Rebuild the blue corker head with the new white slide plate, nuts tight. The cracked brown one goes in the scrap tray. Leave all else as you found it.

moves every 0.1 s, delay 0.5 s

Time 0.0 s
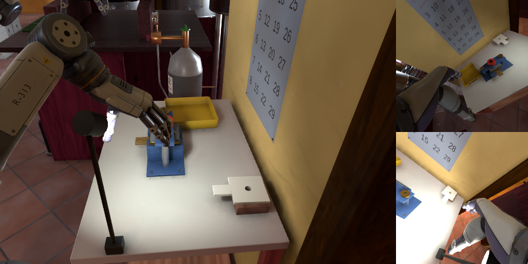C535 R472584366500600500600500509096t515488623i521606624m504606625r487607622l472604602e422568291 L418545472500600500400500491096t515512623i521394624m504394625r487393622l472396602e339549502

hold
R500490500
R500475500
R500461500
R499457501
R499457500
R500458500
R500458500
R500458500
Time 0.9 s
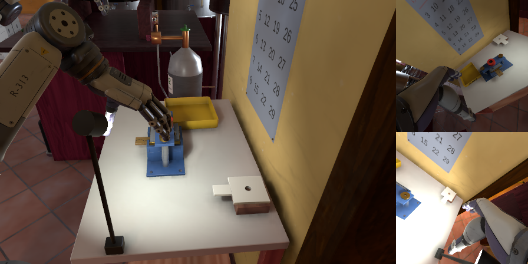C535 R472578366500600500600500509096t515488623i521606624m504606625r487607622l472604602e422566292 L418545472500600500400500491096t515512623i521394624m504394625r487393622l472396602e339549502

R500468500
R500483500
hold
hold
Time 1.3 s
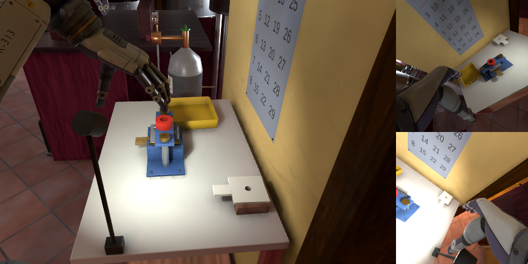C535 R471562366500600500600500509096t515488623i521606624m504606625r487607622l472604602e422557296 L418545472500600500400500491096t515512623i521394624m504394625r487393622l472396602e339549502

hold
B500500499
B502500491
B506500477
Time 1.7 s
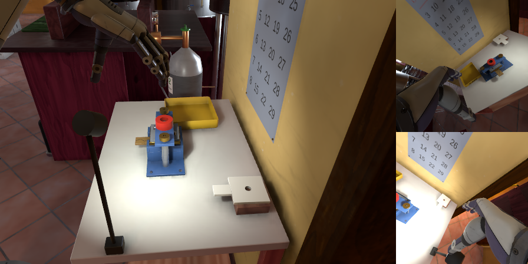C535 R471551366500600500600500509096t515488623i521606624m504606625r487607622l472604602e422549299 L418545472500600500400500491096t515512623i521394624m504394625r487393622l472396602e339549502

B511500461
B515501448
B518501437
B520502430
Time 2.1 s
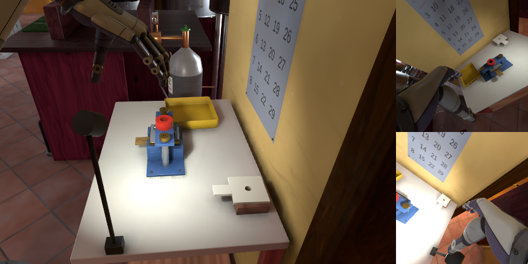C535 R471551366500600500600500509096t515488623i521606624m504606625r487607622l472604602e422549299 L419545472500600500400500491096t515512623i521394624m504394625r487393622l472396602e339549502

B521503425
B520504426
B519505429
B517506435
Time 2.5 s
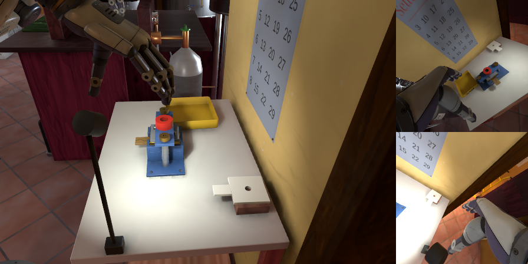C535 R476551348500600500600500497096t515488623i521606624m504606625r487607622l472604602e419549289 L436545459500600500400500503096t515512623i521394624m504394625r487393622l472396602e356549499

B514505445
B510504458
B505502473
hold
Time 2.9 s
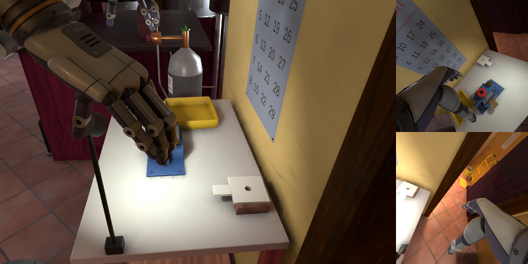C535 R478551315500600500597500476096t515488623i521606624m504606625r487607622l472604602e410549271 L463545433500600500403500524096t515512623i521394624m504394625r487393622l472396602e393549489

hold
hold
hold
hold
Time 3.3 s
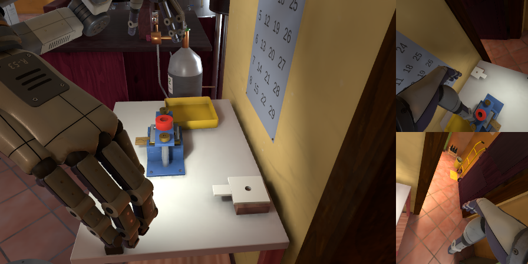C535 R476552294500600500592500462096t515488623i521606624m504606625r487607622l472604602e401549259 L478545413500600500408500538096t515512623i521394624m504394625r487393622l472396602e419549477

hold
hold
hold
hold
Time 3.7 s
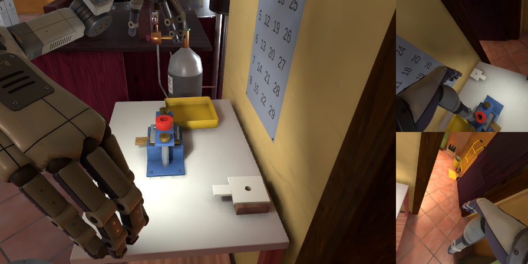C535 R474551294500600500592500461096t515488623i521606624m504606625r487607622l472604602e399549258 L478545412500600500408500539096t515512623i521394624m504394625r487393622l472396602e422549476

hold
hold
hold
Li501500500r500508501l500501501
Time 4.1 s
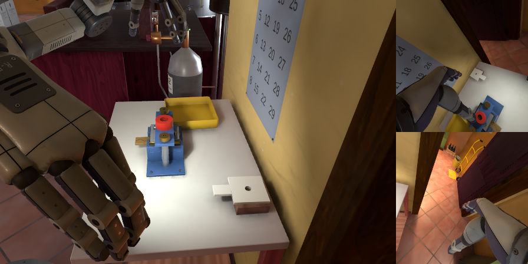C535 R475551293500600500592500461096t515488623i521606624m504606625r487607622l472604602e399549258 L478545412500600500408500539096t515512623i521394624m504394625r487393622l472396602e422549476

Li502500500m501500500r500538496l502520507
Lm502500500r502563471l505552498
Li502500500r502554450l507563471
Lr503528451l505542452
hold
Ll501500484
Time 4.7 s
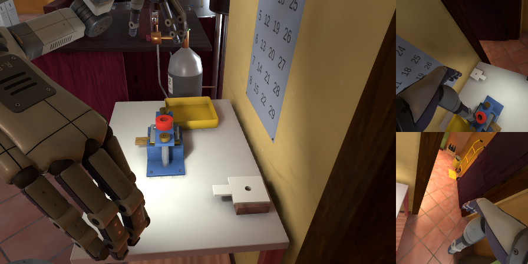C535 R475551293500600500592500461096t515488623i521606624m504606625r487607622l472604602e399549258 L478545412500600500408500539096t515512623i521394624m504394625r488395622l472396602e422549476

Lr500499497l501500498
L500505501t500489501i500515501m500512500r500500498l500500497
L501515505t500488501
L502530510t500487501i500513500m500512500r500500499
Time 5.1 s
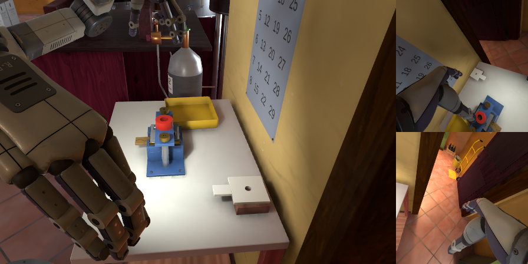C535 R475551293500600500592500461096t515488623i521606624m504606625r487607622l472604602e399549258 L478545412500600500408500539096t515512623i524395624m506394625r490460577l479462579e422549476

R500500500 L504543516t500497500i500499500m500501500
L504552519t500485501i499506501m500508500r500499499l500500499
L504555520t500495500i500503500m500505500r500500501l501500500
L504557520i500503500r500500501
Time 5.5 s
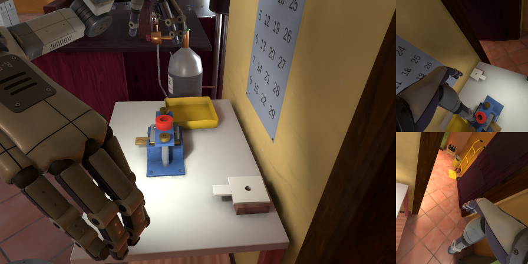C535 R475551293500600500592500461096t515488623i521606624m504606625r487607622l472604602e399549258 L478545412500600500408500539096t515510624i524398625m506396625r490460567l479461562e422549476

L505557520t500498500m500503500
L505558520t501478498i499509500m500512499r500500498l500500498
L504557520t500501500i500499500m500501500r499500500l499500500e472511510
L504557520i500499499l500500501e474511508
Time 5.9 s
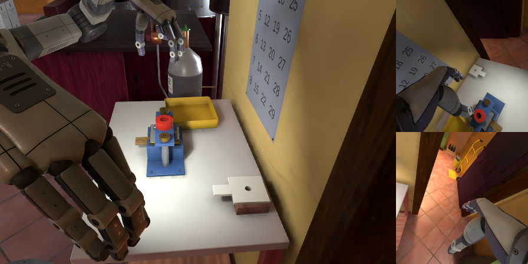C535 R475551293500600500592500461096t515488623i521606624m504606625r487607622l472604602e399549258 L479560417500600500408500539075t515498625i524409626m506407625r490460566l478461559e414556481

L504556520r500500501l500500501
L504554519
L503552517
L503541512
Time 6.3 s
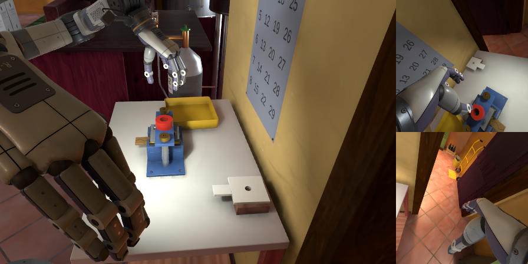C535 R475551293500600500592500461096t515488623i521606624m504606625r487607622l472604602e399549258 L481582425500600500408500539059t515488625i523414626m506415625r490460566l479461559e402562487

L502529507
L501516503
L500507501
hold
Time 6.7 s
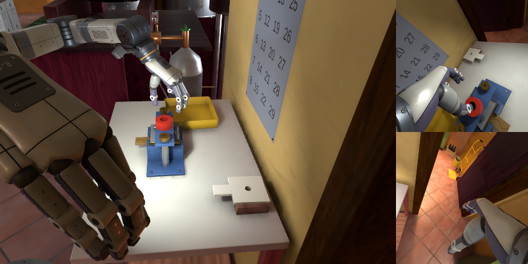C535 R475551293500600500592500461096t515488623i521606624m504606625r487607622l472604602e399549257 L482603432500600500408500539065t515493625i523413625m506413625r490460566l479461560e393565490

Lt500498500
hold
L500507501t500497500
hold
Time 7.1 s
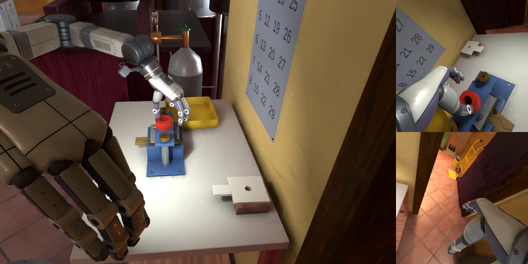C535 R474551293500600500592500461096t515488623i521606624m504606625r487607622l472604602e399549257 L483615436500600500408500539067t515495624i523413625m506413625r490460566l479461560e391565490

Lt500497500
hold
hold
L500501502t501497501
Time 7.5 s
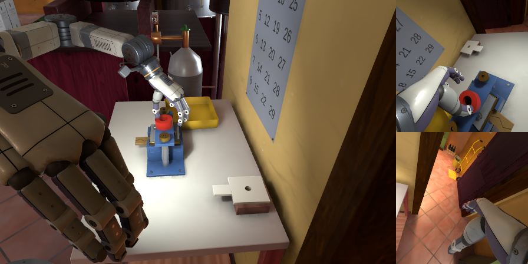C535 R474551293500600500592500461096t515488623i521606624m504606625r487607622l472604602e399549257 L483615436499600500408499539067t515495624i523413625m506413625r490460566l479461560e392564490

L499496502
L495494504
L491493506
L489495507t500501500e487506502
L490497506t500502500
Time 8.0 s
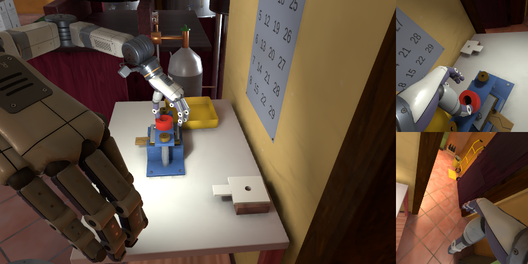C535 R474551293500600500592500461096t515488623i521606624m504606625r487607622l472604602e399549257 L482615436499600500408499539067t515494624i523413625m506413625r490460566l479461560e392564490

L494499504
hold
hold
hold
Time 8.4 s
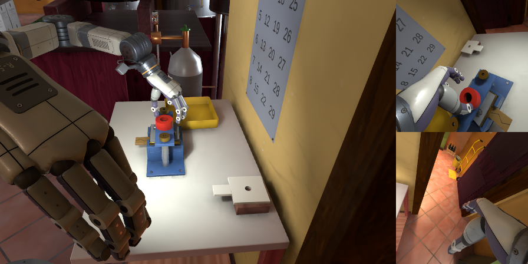C535 R475551293500600500592500461096t515488623i521606624m504606625r487607622l472604602e399549258 L480613437500600500408500539064t515492625i523413625m506413625r490460566l479461560e389565491

hold
hold
hold
L500505500
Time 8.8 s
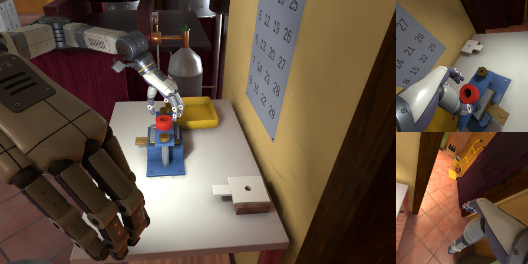C535 R475551293500600500592500461096t515488623i521606624m504606625r487607622l472604602e399549258 L478613439500600500408500539065t515493625i523413625m506413625r490460566l479461560e385566491

L500510500
L500514500
L500514500
L500513500
L500510500t500496500i500507501m500506500
L500506500t500490500i500513501m500512500
Lt500490500i500513500m500512500
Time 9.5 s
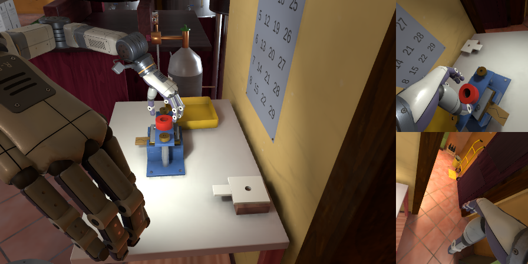C535 R475551293500600500592500461096t515488623i521606624m504606625r487607622l472604602e399549258 L478614439500600500408500539065t515493625i523413625m506413625r490460566l479461560e385566491

Lt500490500i500505500m500505500
Lt500496499i500504499m500502499
Lt501480497i499510498m500509497r500500498l500500498
Lt503467492i498518496m500516495r500500497l501500497
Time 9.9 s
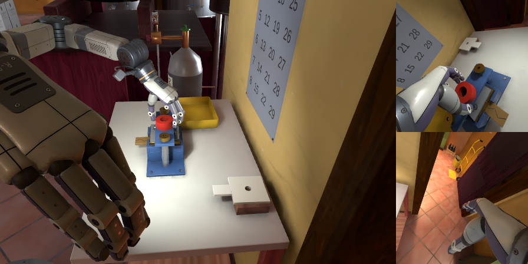C535 R475551293500600500592500461096t515488623i521606624m504606625r487607622l472604602e399549258 L478619439500600500408500539064t515493625i523414625m506414625r490460566l479461560e386566491

Lt503462490i498520496m500518495
Lt504460488i498521495m500519494r500500497l501499497
Li498521495m500520494r500500497
Ll501499498
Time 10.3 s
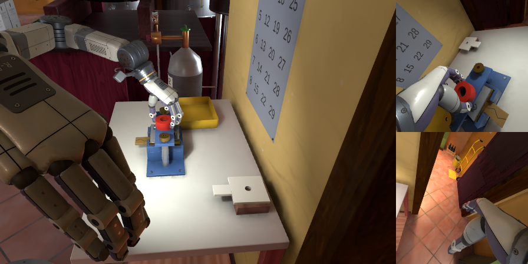C535 R475551293500600500592500461096t515488623i521606624m504606625r487607622l472604602e399549258 L478620439500600500408500539051t515488625i524422626m506422626r490460566l479461560e386566491

Lt503462489m499519495r500500497l500500498
L500498500t503466491i498518496m499517495l500500498
L500492500t503470493i498516497m499515496r500499497l500500498
L500487500t502474494i498514497m500513497l500499498
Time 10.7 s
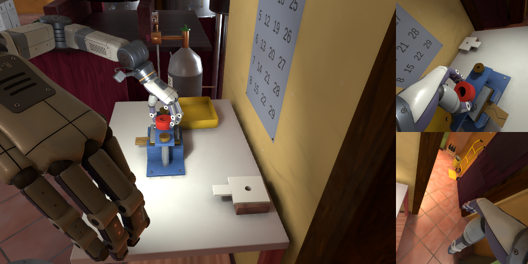C535 R475551293500600500592500461096t515488623i521606624m504606625r487607622l472604602e399549258 L478620439500600500408500539047t515486624i524424625m506424625r490460563l479461556e386566491

L500483500t502477495i498512498m500511497r500499498
L496482506500498500500t501479496i499511498m500510498
L488483516500496501500r499499499l500499499
L479487529501493501500t502473495i499514498m500512497e467509504
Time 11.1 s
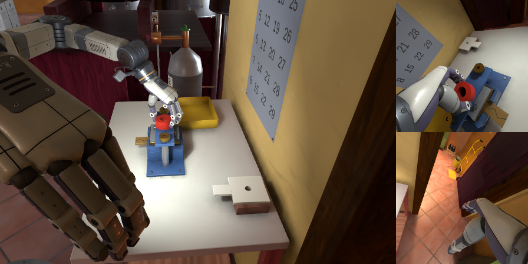C535 R475551293500600500592500461096t515488623i521606624m504606625r487607622l472604602e399549258 L478619439500600500408500539046t515486625i524425625m506424625r490460560l479460554e386566491

L470493541501492500500t502469493i498515497m500514496r499499499
L465498547501491500500t502466492i498517497m500515496r500499499
L463501549501490501500e445508498
L466508546501490501500t502467492r500499499e449508495
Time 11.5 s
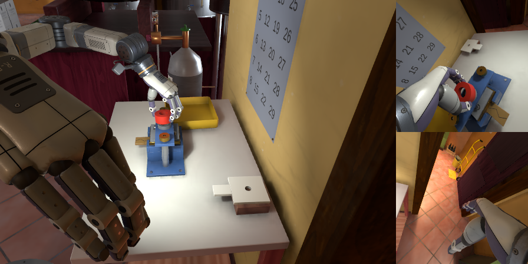C535 R475551293500600500592500461096t515488623i521606624m504606625r487607622l472604602e399549258 L478613439500600500408500539047t516486624i524425625m506424625r490459557l479459552e385566491

L470521542501490501500t502469493i498516497e454508493
L473534537501490501500t502470493i498514497m500513496e462508491
L476544532501489501500t502472494i498513497
L478548529501490500500t502474495m500511497
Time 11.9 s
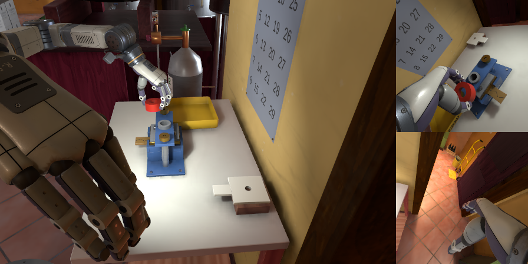C535 R475551293500600500592500461096t515488623i521606624m504606625r487607622l472604602e399549257 L467610453500600501404499529046t516486624i524425625m506425625r490458556l478458551e369569492

L479550528501490500500i498512497e477510491
L482546525501491501500t502475495e484506494
L486542520501492501500t502474495e493493499
L491532513501494500500t502472494i499513498m499512497e502483503
